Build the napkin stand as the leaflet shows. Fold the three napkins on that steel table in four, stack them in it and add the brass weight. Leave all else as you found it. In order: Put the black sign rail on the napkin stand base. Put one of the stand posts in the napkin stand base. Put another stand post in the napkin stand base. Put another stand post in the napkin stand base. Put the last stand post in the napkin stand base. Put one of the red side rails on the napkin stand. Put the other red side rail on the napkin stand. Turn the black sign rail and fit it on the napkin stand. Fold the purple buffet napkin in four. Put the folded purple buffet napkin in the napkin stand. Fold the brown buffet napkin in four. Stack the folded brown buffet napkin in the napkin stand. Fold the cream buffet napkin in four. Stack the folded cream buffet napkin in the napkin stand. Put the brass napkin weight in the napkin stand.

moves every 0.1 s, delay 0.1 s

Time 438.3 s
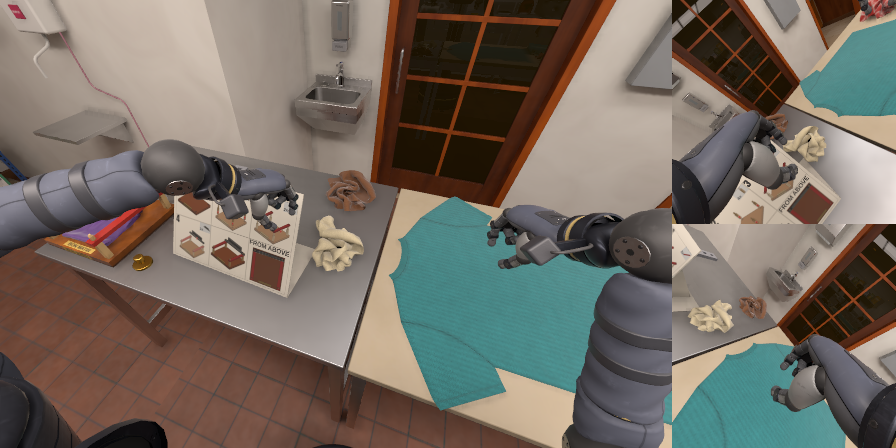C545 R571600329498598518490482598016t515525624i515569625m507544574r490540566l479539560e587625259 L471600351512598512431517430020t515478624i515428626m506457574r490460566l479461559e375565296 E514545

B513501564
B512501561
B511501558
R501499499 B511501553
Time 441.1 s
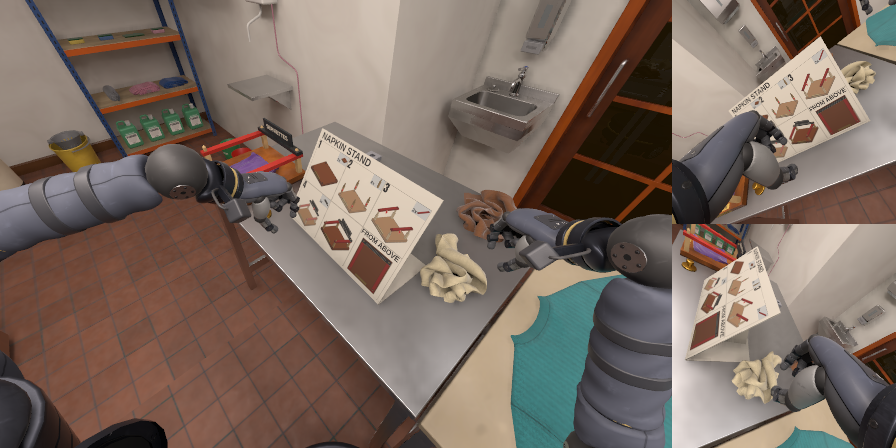C545 R571602328498598518490482598016t515525624i515569625m507544574r490540566l479539560e587626257 L472602351512598512431517430020t515478624i515428626m506457574r490460566l479461559e376566296 E514545

hold
hold
hold
hold
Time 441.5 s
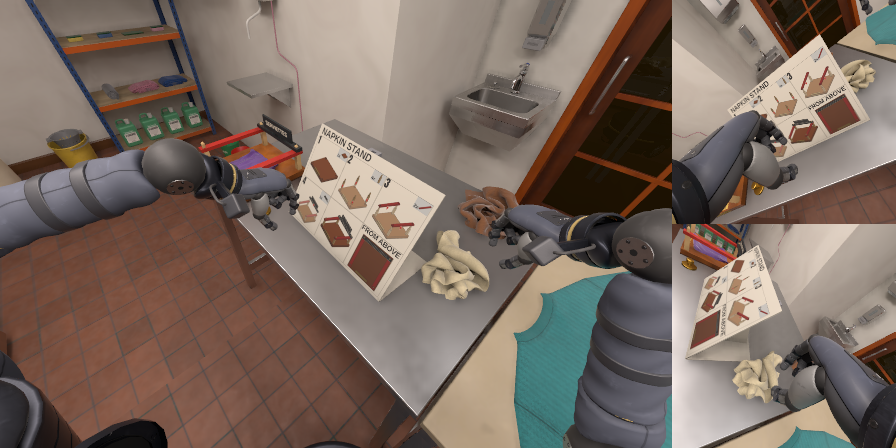C545 R571600328498598518490482598016t515525624i515569625m507544574r490540566l479539560e588625259 L472600351512598512431517430020t515478624i515428626m506457574r490460566l479461559e376565296 E514545

R508503503501502500500e510498493
R518505507501504500500e519496487
R528508510502506500500e516498485
R536510512503509500500
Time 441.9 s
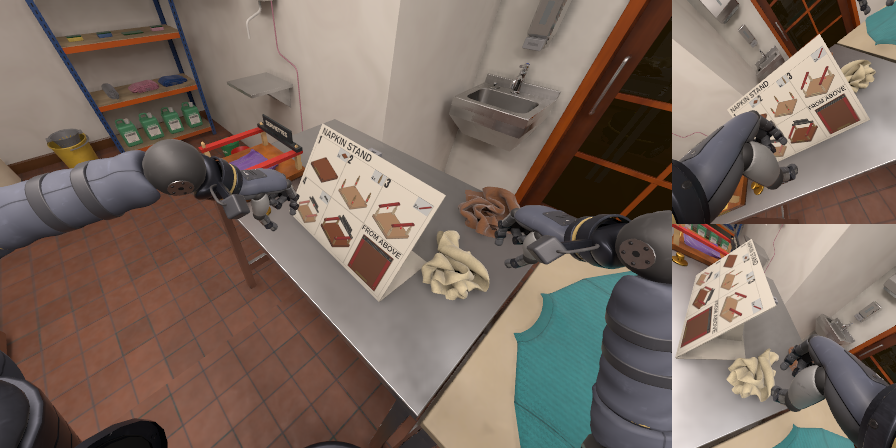C545 R577601330499598519494481598016t515525624i515569625m507544574r490540566l479539560e592624256 L472600351512598512431517430020t515478624i515428626m506457574r490460566l479461559e376565296 E514545

R538512513503510500500
R538511514503509499500
R537512516503509499500
R536514517503509500500
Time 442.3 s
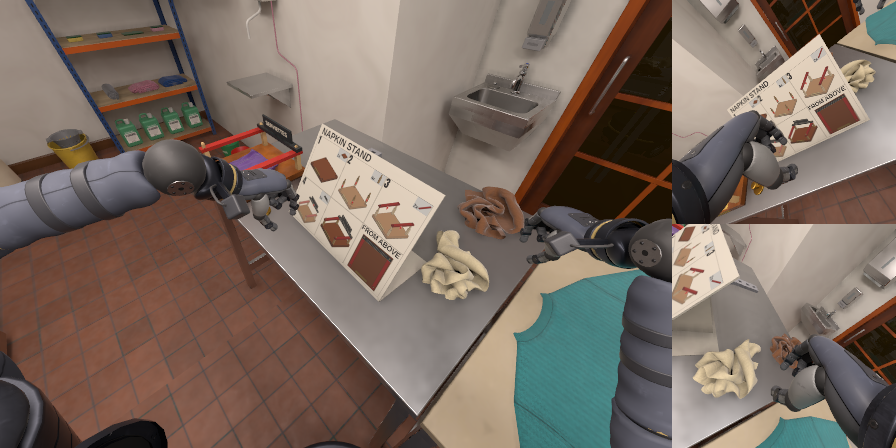C545 R593606336502597523508477597016t515525624i515569625m507544574r490540566l479539560e595625250 L472600351512598512431517430020t515478624i515428626m506457574r490460566l479461559e376565296 E514545

R535516519503509500500
R531518521502509499500
R528520524501509499500
R525522526500508500500
